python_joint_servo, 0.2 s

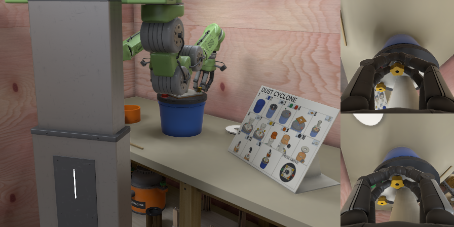R joints 8 22 74 13 65 -138 -119, 616 -225 209, 4 20 -98, -97 23 0, 0, tips 18 -8 142, 18 3 139, -18 20 146, -18 -21 146. L joints -19 38 52 19 63 -136 -120, 615 -37 208, -5 -20 -98, 97 -22 0, 0, tips 18 8 142, 18 -3 140, -18 -20 146, -18 21 146. Torso joints 686. Base. Camera -1178 -579 594, 93 26 -27, 27 -96 0
right.servo_j([0.147, 0.383, 1.300, 0.224, 1.132, -2.407, -2.076])
right.gripper.move(0.000)
right.move_thumb(0.018, -0.008, 0.142)
right.move_index(0.018, 0.003, 0.139)
right.move_middle(-0.018, 0.020, 0.146)
right.move_ring(-0.018, -0.021, 0.146)
left.servo_j([-0.326, 0.667, 0.899, 0.323, 1.103, -2.368, -2.089])
left.gripper.move(0.000)
left.move_thumb(0.018, 0.008, 0.142)
left.move_index(0.018, -0.003, 0.140)
left.move_middle(-0.018, -0.020, 0.146)
left.move_ring(-0.018, 0.021, 0.146)
torso.move(0.686)
base.move(0.000, 0.000, 0.000)

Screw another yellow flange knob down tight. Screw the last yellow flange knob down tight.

right.servo_j([0.131, 0.220, 1.474, 0.237, 1.027, -2.298, -1.725])
right.move_thumb(0.018, -0.012, 0.143)
right.move_index(0.018, 0.008, 0.142)
right.move_middle(-0.018, 0.006, 0.141)
right.move_ring(-0.018, -0.005, 0.141)
left.servo_j([-0.331, 0.855, 0.673, 0.315, 1.138, -2.426, -2.446])
left.move_thumb(0.018, 0.012, 0.143)
left.move_index(0.018, -0.009, 0.142)
left.move_middle(-0.018, -0.006, 0.141)
left.move_ring(-0.018, 0.006, 0.141)
